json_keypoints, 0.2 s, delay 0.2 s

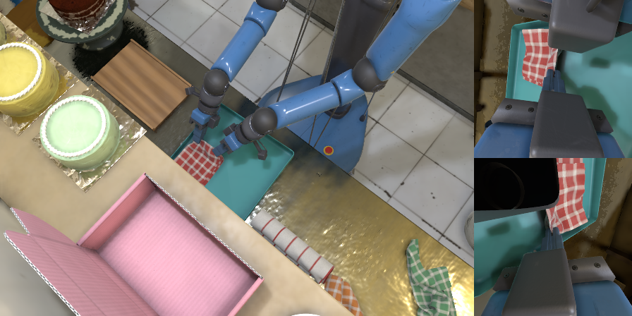R 565 -131 857, 57 6 -82, 82 9 57, 2. L 553 -48 860, 56 -40 -73, -82 -9 -57, 3. Base. Camera 790 353 2078, -20 -26 -94, -69 72 -5
{"right": {"points": [496.5, -137.9, 955.2, 555.8, -131.6, 850.4, 573.9, -129.6, 863.1]}, "left": {"points": [486.4, -0.5, 947.8, 543.8, -49.1, 853.6, 562.4, -47.0, 866.6]}, "base": [0.0, 0.0, 0.000]}

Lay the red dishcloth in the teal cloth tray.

{"right": {"points": [458.3, -141.4, 955.5, 517.0, -135.1, 850.5, 533.4, -133.3, 861.8]}, "left": {"points": [448.2, -5.2, 947.7, 505.7, -54.1, 853.9, 522.1, -52.3, 865.1]}, "base": [0.0, 0.2, 0.000]}
